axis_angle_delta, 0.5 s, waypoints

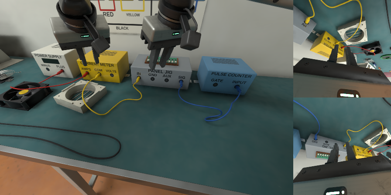R 467 11 167, 31 21 -93, -55 83 0, 24. L 469 213 169, 41 27 -87, -55 83 0, 24. Base. Head 6 39. Camera 126 9 318, 77 8 -63, 10 -99 0

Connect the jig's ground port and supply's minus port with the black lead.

right position: -0.1 0.0 0.0
left position: -0.1 0.0 0.0
base: -8.1 -0.2 2.7
